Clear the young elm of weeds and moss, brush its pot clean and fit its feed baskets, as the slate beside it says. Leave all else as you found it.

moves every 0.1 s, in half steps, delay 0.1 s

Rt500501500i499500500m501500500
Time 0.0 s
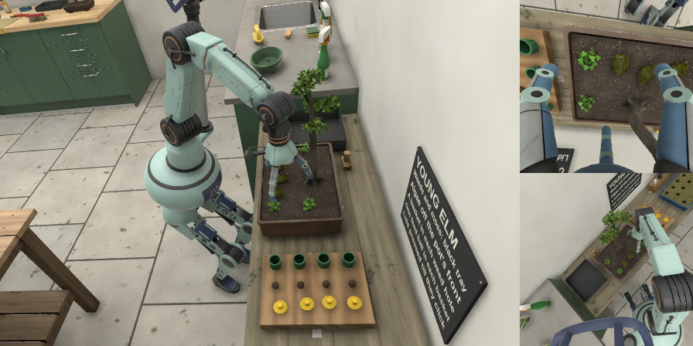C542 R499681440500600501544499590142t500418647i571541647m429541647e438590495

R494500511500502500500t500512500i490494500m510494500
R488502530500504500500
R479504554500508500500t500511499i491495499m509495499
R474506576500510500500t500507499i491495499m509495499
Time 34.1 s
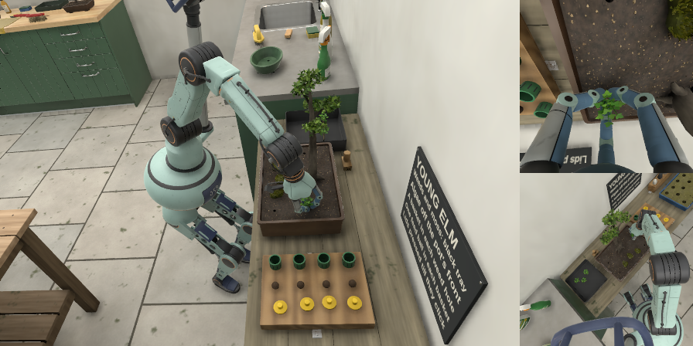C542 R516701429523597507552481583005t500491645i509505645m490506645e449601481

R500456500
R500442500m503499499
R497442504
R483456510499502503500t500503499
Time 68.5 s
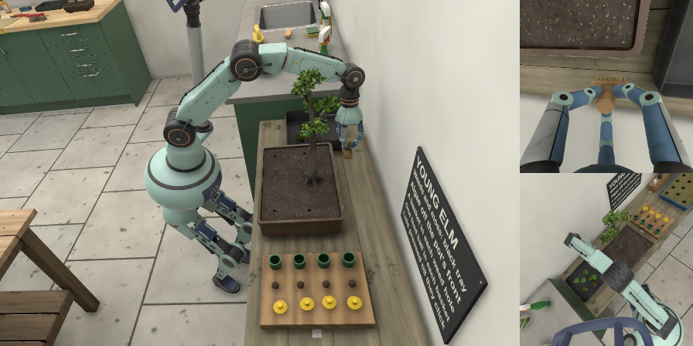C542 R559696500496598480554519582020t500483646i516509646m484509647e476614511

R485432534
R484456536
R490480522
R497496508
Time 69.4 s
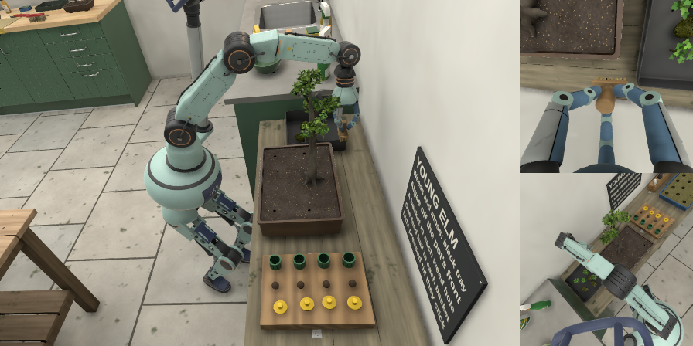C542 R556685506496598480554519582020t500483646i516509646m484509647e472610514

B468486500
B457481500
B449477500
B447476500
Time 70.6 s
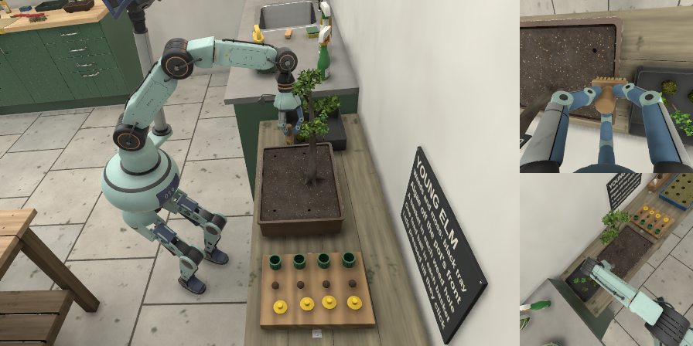C542 R507685508496598480554519582020t500483646i516509646m484509647e424610516

hold
hold
hold
hold
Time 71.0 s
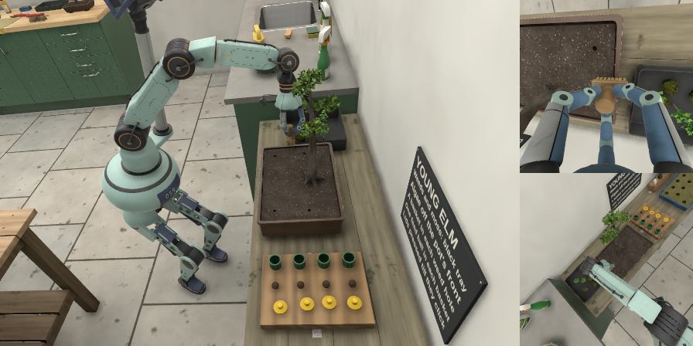C542 R507685508496598480554519582020t500483646i516509646m484509647e424610516

R487498491508508494500
R470496479518518487500
R453492467526528481500
R444492460534538478500
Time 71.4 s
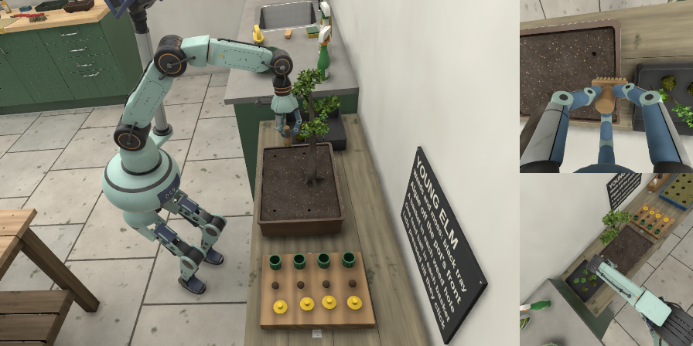C542 R502685504503600491565505576020t500483646i516509646m484509647e415603511

R436492453541548474500
R432492450542552476500
R433494447543558480500
R437498450544560486500
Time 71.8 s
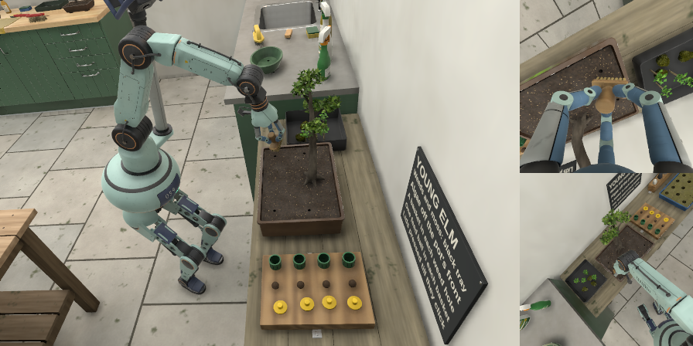C542 R488683494523596517587472541020t500483646i516509646m484509647e396591505

R442500452544560490500
R445502453545560492500
R447506457546558494500
R447512458546558494500
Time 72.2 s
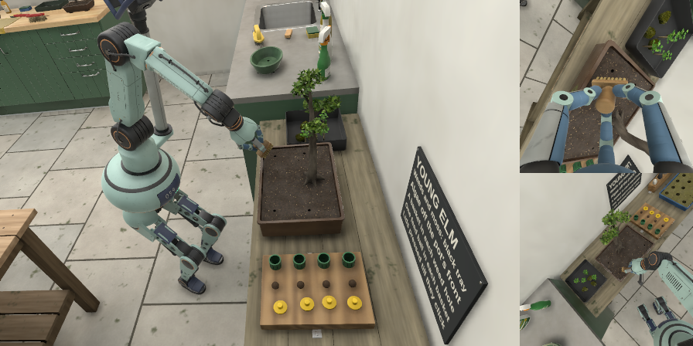C542 R476684485542584534591460487020t500483646i516509646m484509647e386588504

R449516458548556495500
R451522457550556494500
R453528456552554493500
R451530457554552492500
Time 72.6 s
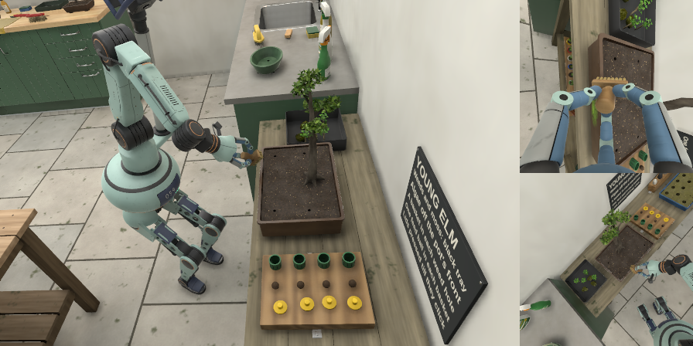C542 R466688475562567541573471438020t500483646i516509646m484509647e385588499

R452532458554550492500
R455536459554550492500
R461542459555548490500
R468546460558546486500
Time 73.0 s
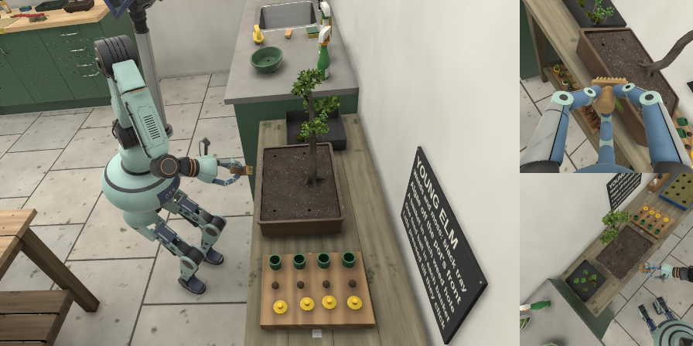C542 R456695466581545537542500409020t500483646i516509646m484509647e388594486

R483556464559542479500
R500566467556536474500i476488485
R512572470553530471500
R519568474548526471500
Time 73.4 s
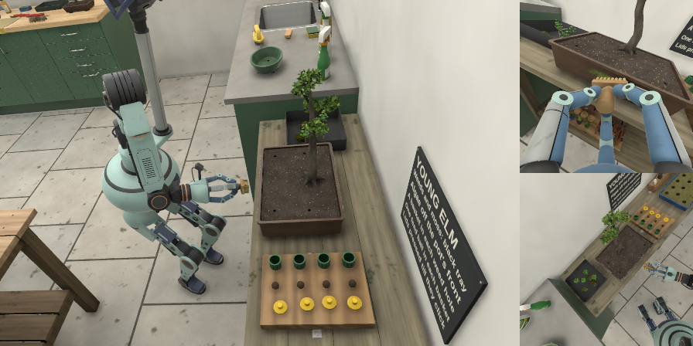C542 R456708457596514525519535408020t500484646i516510646m484509647e397614461

R517554481537520476500
R512538488525514484500
R506520495514508491500
hold
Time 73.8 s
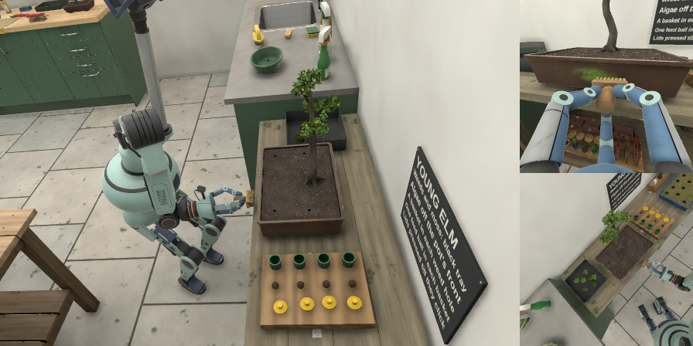C542 R458716454599497516515551415020t500484646i516510646m484509647e403632450

hold
hold
R500500500499500498500
hold
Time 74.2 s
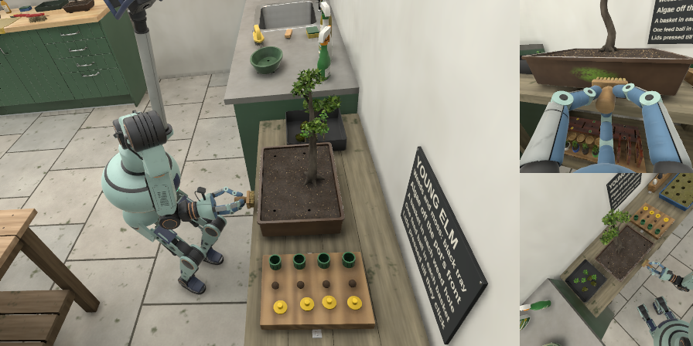C542 R458716454599496515515551415020t500484646i516510646m484509647e404632450

R509494500
R524484500
R526484499
R515492499
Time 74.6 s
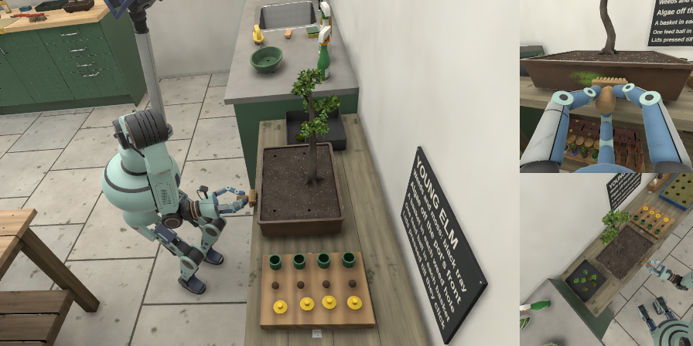C542 R462714454599496516515551415020t500484646i516510646m484509647e405630453

R506498499
R504500498
R504500514
R504500538
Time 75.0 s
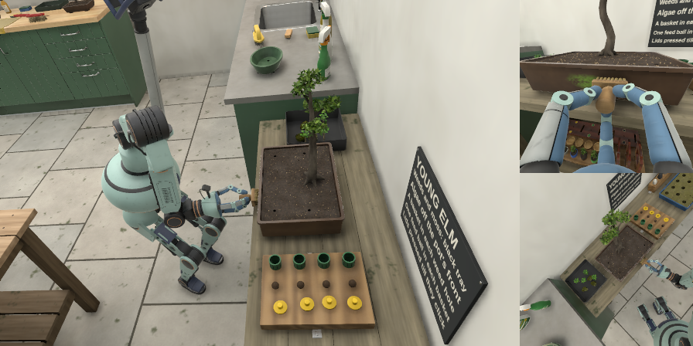C542 R463714455599496515515551415020t500484646i516510646m484509647e406630453

R506498555i477487485m524487484
R506500565
R507500567
R506500565
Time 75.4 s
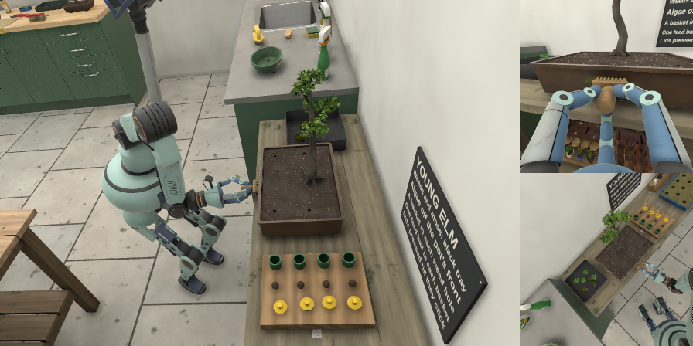C542 R465713468599496515515551415020t500484646i516509646m484509646e412630458

R505504557
R504510542i476487484
R504512518
R503514488
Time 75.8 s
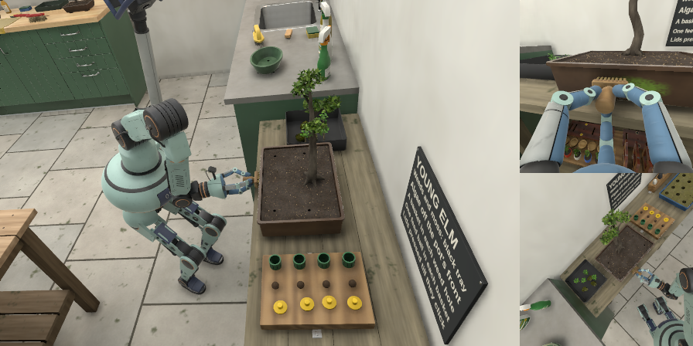C542 R466715477599496515515551415020t500483646i516509646m484509646e417632462

R502510462m525486483
R501504442t500519490i475486484
R500500434
R499500432
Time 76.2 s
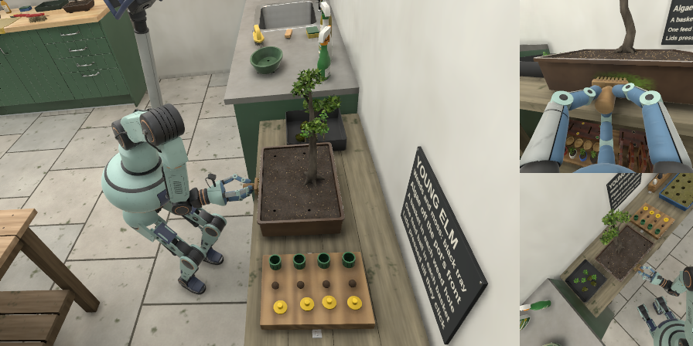C542 R465716466599495515516551415020t500483646i516509646m484509646e413633457

R500500434
R501498440
R500494458
R503488488
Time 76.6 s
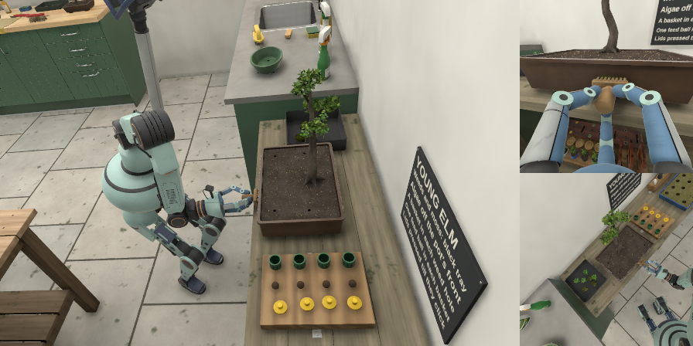C542 R465716454599496516516551415020t500483646i516509646m484509646e408632453

R504486518
R506490546
R507496563
R507500567
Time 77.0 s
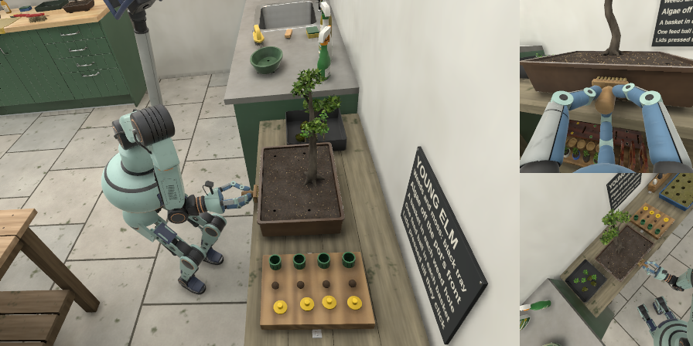C542 R465714462599496515515551415020t500484646i516509646m484509646e410630456

R508500569m526486482
R507498567
R507502557
R507508534
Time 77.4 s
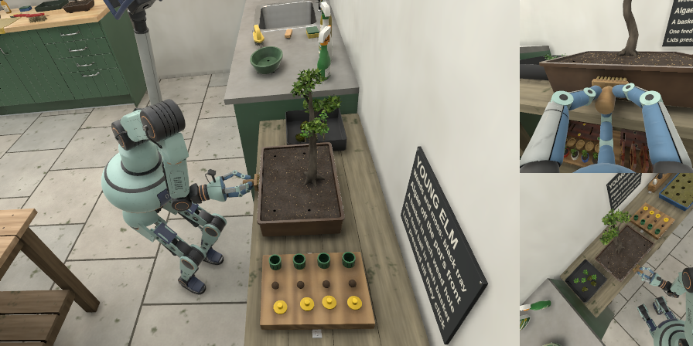C542 R466714475599496515515551415020t500484646i516509646m484509646e416631461

R505510502
R503506472
R500502449t500520489i474487483m526486482
R502500437
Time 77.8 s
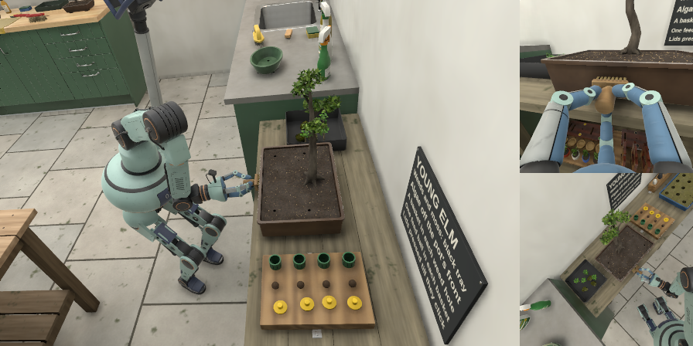C542 R466716471599495515515551415020t500483646i516509646m485509646e415632459

R502500433
R501500431m527485481
R501500431t500521489i474486483
R501500431
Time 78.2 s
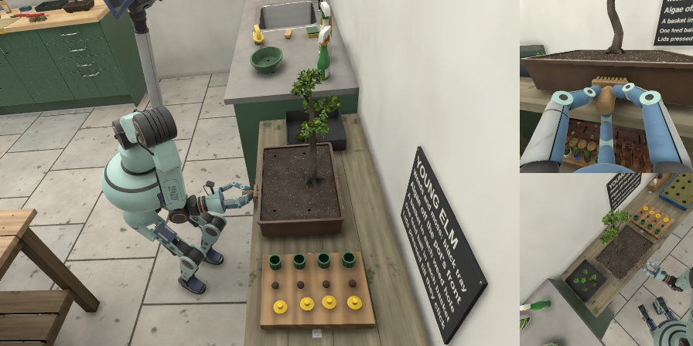C542 R465716456599495516516551415019t500483646i516509646m484509646e408632454

R500500434
R502498437
R502498453
R502500477
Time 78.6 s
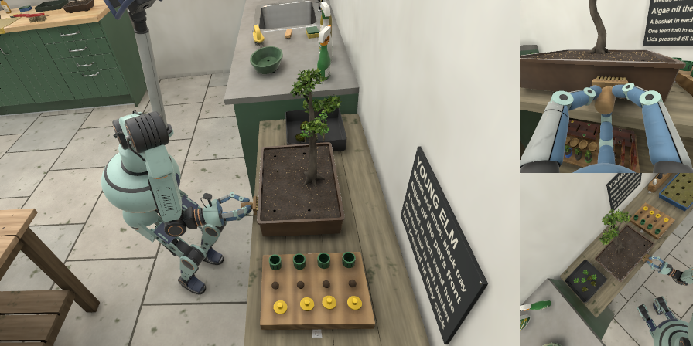C542 R465716444599495516516551415019t500483646i516509646m484509646e404633450

R503500492
hold
hold
R485492509
R468482522499498503500
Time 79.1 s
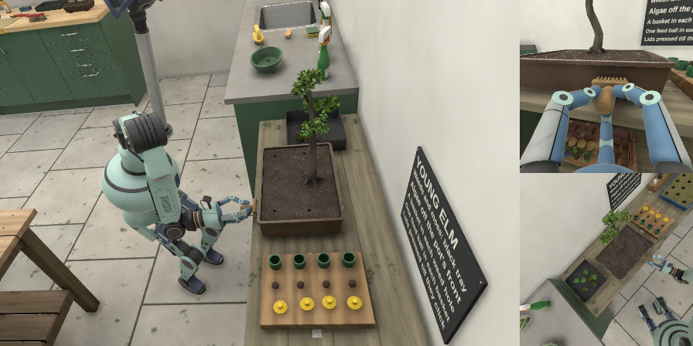C542 R464716443599496515516551415019t500484646i516509646m484509646e403632450

R462472527490494507500
R463464530480490514500
R471454531468484522500
R480446533458476528500
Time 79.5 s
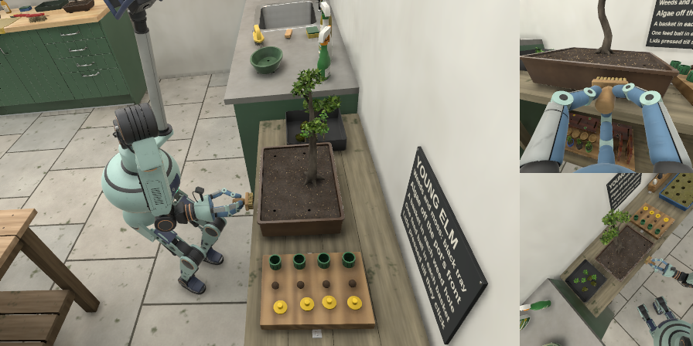C542 R456709450598505520516543411019t500484646i516509646m484509646e396618456

R487440539448470531500
R496440544443466529500
R513448547442460523500
R529454548442454518500t500520489
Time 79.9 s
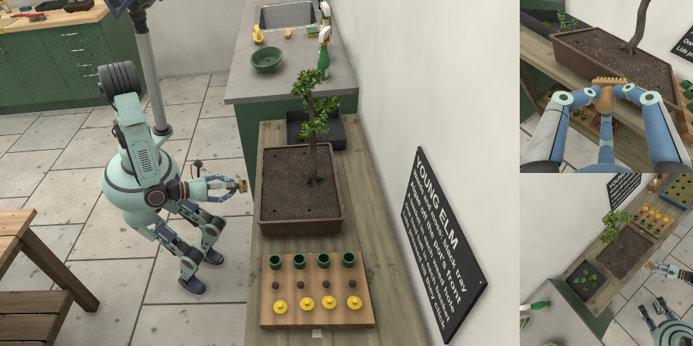C542 R454697459587537533532511406019t500484646i516509646m484509646e389596481

R540458548442452514500i475487484
R546460551444450508500
R548466550446448508500
R550468550447446509500i474486483
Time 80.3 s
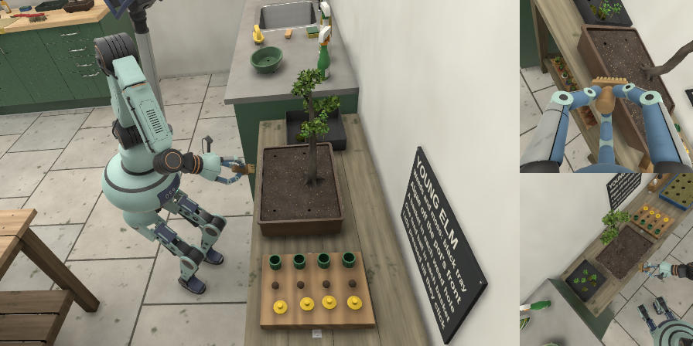C542 R463689471568561541564478426019t500484646i516509646m484509646e385589497

R550470550449446509500
R552476549450446506500
R553480548450444506500
R553486548452442505500
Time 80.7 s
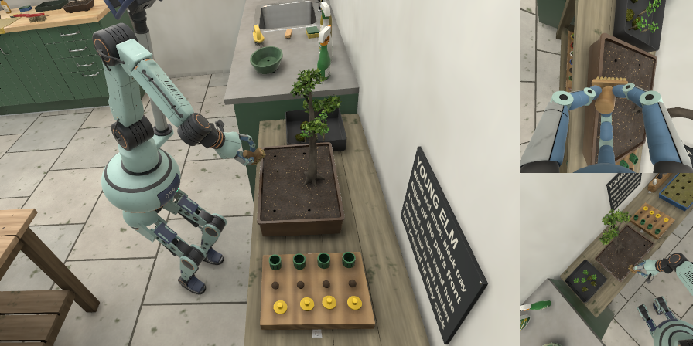C542 R473684482548580536587461471019t500483646i516509646m484509646e385588503

R553492548454440506500
R552496546457440507500
R557498546456440510500
R560500549456440514500
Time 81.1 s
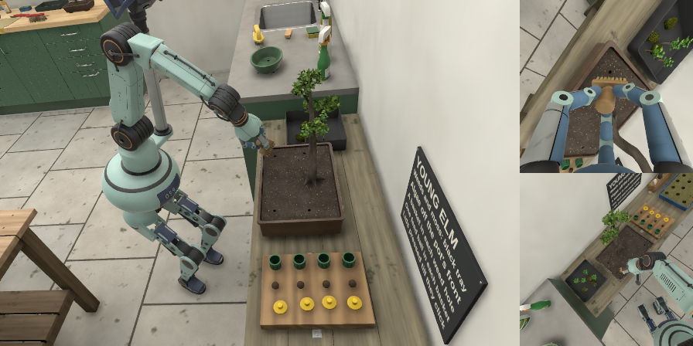C542 R484683492529593523590466526019t500483646i516509646m484509646e393590505

R566504551457442518500
R568506550457444522500
R564506547460450523500
R560508543463458524500
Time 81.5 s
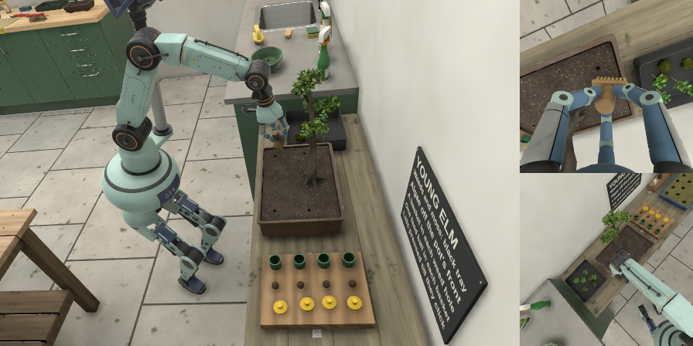C542 R498684502508600500572494569019t500483646i516509646m484509646e412600510

R547508535470468521500
R533506524480480514500
R517502512490490507500
R504500505496496502500
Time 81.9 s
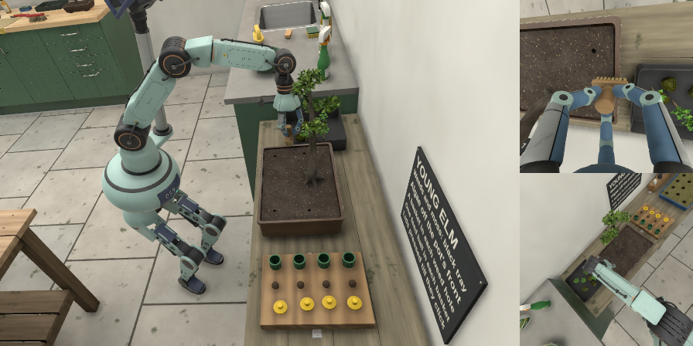C542 R507685508497598481555518582019t500484646i516509646m484509646e424610516

hold
hold
B501501500
B507503500
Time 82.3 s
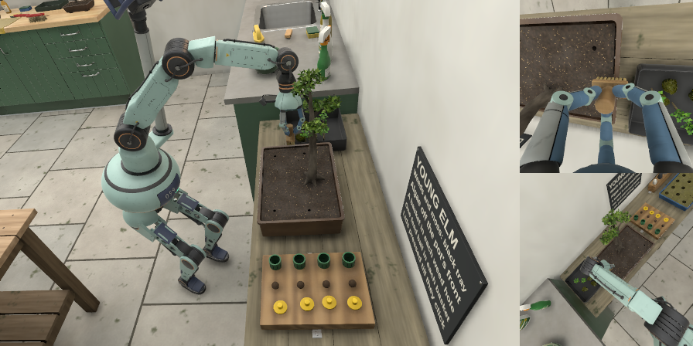C542 R507685508497598480554519582019t500484646i516509646m484509646e424610516

B519508500
B532513500
B543518499
R506504499 B550521499
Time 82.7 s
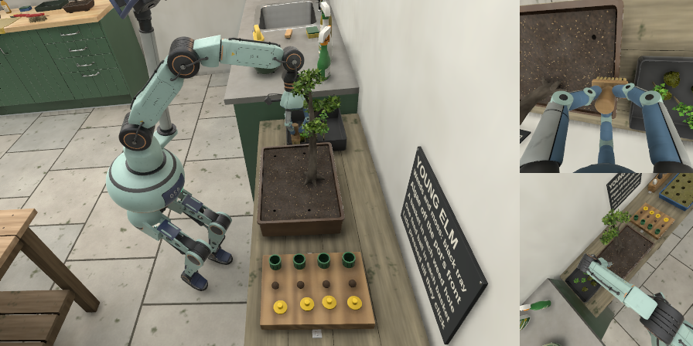C542 R518685508497598480554519582019t500484646i516509646m484509646e437609515

B553523499
B554523500
B552522500
B545519499
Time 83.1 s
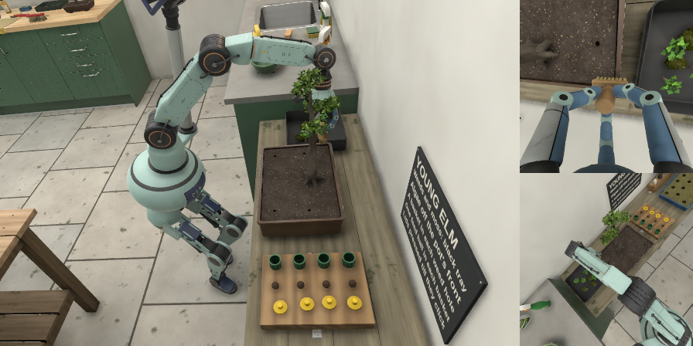C542 R544685506497598480554519582019t500484646i516509646m484509646e463610514

B535515499
R494496501500500500500 B523509500
B511504500
hold
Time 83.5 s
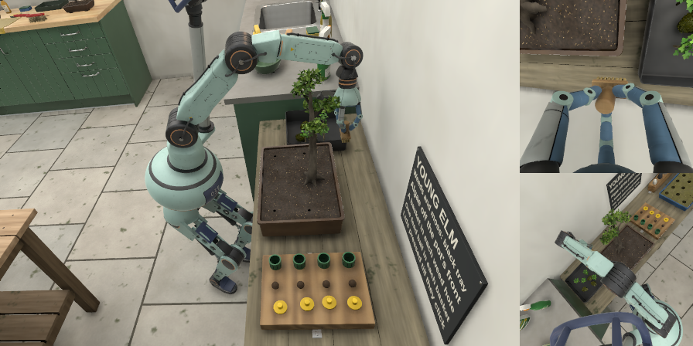C542 R559686505496598480554519582019t500484646i516509646m484509646e475610513

hold
hold
hold
hold
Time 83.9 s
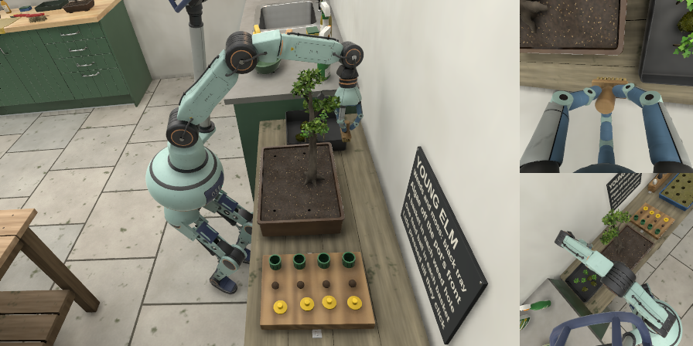C542 R558685505496598480554519582019t500484646i516509646m484509646e475610513

R500500500
hold
hold
R501516488
R501534478
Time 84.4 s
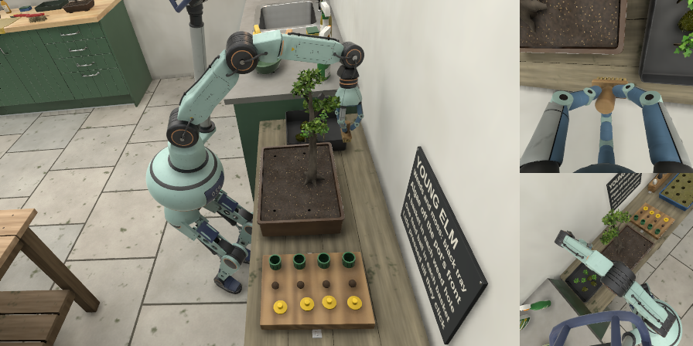C542 R558686504496598480554519582019t500484646i516509646m484509646e475610512

R503556472501498502500
R503572472
R501578484
R499576494i475486484m528486481
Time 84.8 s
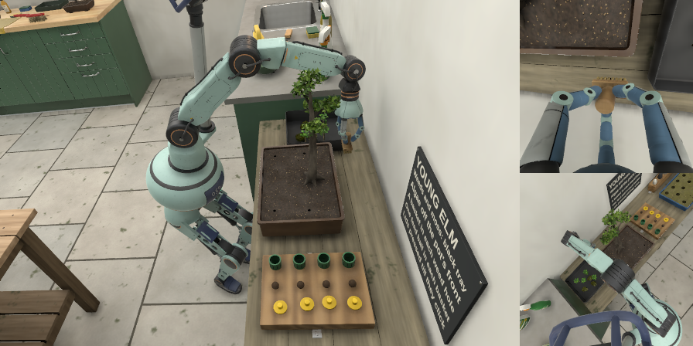C542 R559699499495598480553519582019t500484646i516509646m484509646e479614510

R499562498
R500544500
R500534500
R500526500t500515493i480490489m521488487
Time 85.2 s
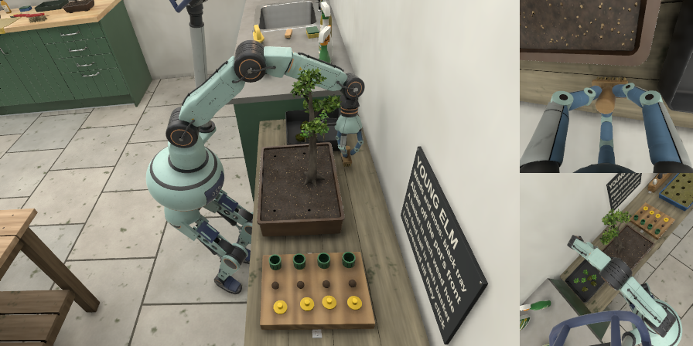C542 R559712498496598480554519582020t500484646i517509646m485509646e482617510

R500514500t500505498i493496497m508496496
R500504500t500499500i501500500m499500500
Rt500497500i502501500m497502500
Rt500495500i504502500m496502500
